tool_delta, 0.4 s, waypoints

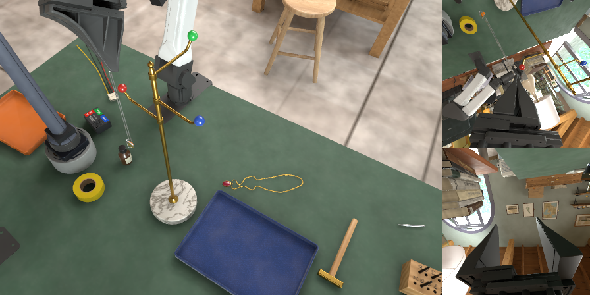R -229 550 -23, 80 15 -58, 57 10 82, 75. L -146 353 389, -2 72 -69, 65 -52 -56, 0. Camera 678, 4 83 56, 100 -4 0

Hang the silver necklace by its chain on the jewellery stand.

R500500500 L500508504500500499500
